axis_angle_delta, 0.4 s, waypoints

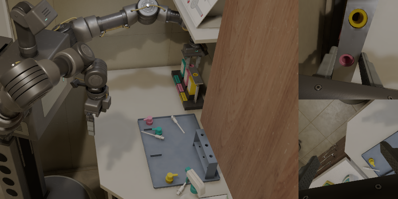R 361 -138 369, 0 0 -100, 0 100 0, 110. L 611 542 179, -1 0 -100, -90 -43 1, 39. Base. Camera 708 -1021 1327, -14 73 -67, 97 24 6

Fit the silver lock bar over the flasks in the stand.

right position: 0.0 -0.1 0.0
left position: 0.0 0.0 -0.5; rotation: 0.94 -0.31 0.16 0.1; gripper: 0.0
base: 0.0 0.0 0.0
